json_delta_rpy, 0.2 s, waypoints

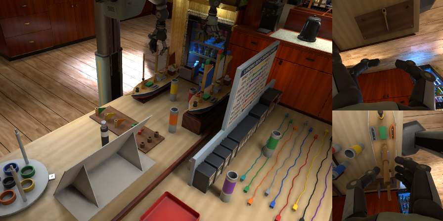R 419 -128 1111, -5 2 -100, -99 14 6, 34, tips 0 -27 145, 23 25 146, 0 25 146, -23 25 147. L 582 293 1141, 0 0 -100, -90 43 0, 32, tips 0 26 129, 23 -103 129, 0 -24 131, -23 -103 129. Base. Camera 1210 -1436 1726, -38 72 -57, 85 51 7

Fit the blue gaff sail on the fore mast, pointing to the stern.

{"right": {"position": {"x": -0.1, "y": -0.2, "z": 25.6}, "rotation": {"roll": 0.0, "pitch": 0.1, "yaw": 0.0}, "thumb": {"thumb_x": 0.0, "thumb_y": -0.5, "thumb_z": -0.2}, "index": {"index_x": 0.0, "index_y": -0.7, "index_z": 0.0}, "middle": {"middle_x": 0.0, "middle_y": 0.1, "middle_z": -0.1}, "ring": {"ring_x": 0.0, "ring_y": 0.4, "ring_z": 0.1}}, "left": {"position": {"x": -0.4, "y": -0.2, "z": 0.3}, "rotation": {"roll": 0.3, "pitch": -0.3, "yaw": -0.1}, "thumb": {"thumb_x": 0.0, "thumb_y": 0.3, "thumb_z": 0.3}, "middle": {"middle_x": 0.0, "middle_y": 0.1, "middle_z": -0.1}, "ring": {"ring_x": 0.0, "ring_y": -0.1, "ring_z": 0.2}}, "base": {"forward": -0.1, "left": -0.7, "turn_left": 0.0}}
